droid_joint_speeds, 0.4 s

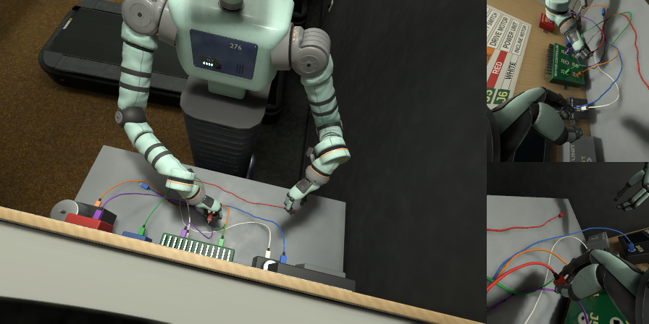R joints 41 14 -48 84 66 -68 -22, 456 60 100, 32 -1 -95, 1 100 0, 10, tips 14 28 105, 21 50 106, 4 50 106. L joints 5 32 12 132 80 -110 0, 394 317 237, 31 27 -91, -68 74 -1, 25, tips 13 -20 104, 20 -58 105, 5 -58 105. Torso joints 406. Base. Camera 625 134 960, -42 -1 -91, -21 97 9

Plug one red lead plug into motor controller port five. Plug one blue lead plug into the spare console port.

[-0.08, 0.03, -0.04, 0.18, -0.08, -0.06, 0.14, 1.00, 0.000, 0.000, 0.000, 0.000, 0.000, 0.000, 0.000, 0.000, 0.000, -0.39, -0.39, -0.11, 0.18, -0.96, 0.18, 0.20, 0.69, 0.000, 0.000, 0.000, 0.000, 0.000, 0.000, 0.000, 0.000, 0.000, 0.000, 0.000, 0.000, 0.000]
